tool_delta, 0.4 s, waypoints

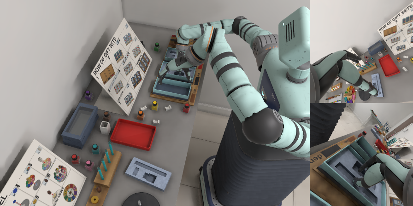R 136 1104 1070, -1 100 -2, -26 -2 -96, 11, tips 13 22 104, 13 54 105, 6 37 62. L 67 708 644, 0 100 0, 100 0 4, 81, tips 13 10 103, 18 -89 104, 3 -90 105. Base. Camera 1142, 0 79 61, 100 0 0

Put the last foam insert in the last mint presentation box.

R501526462500500500497t500502500i500500500m500500500 L500500500 B500500500
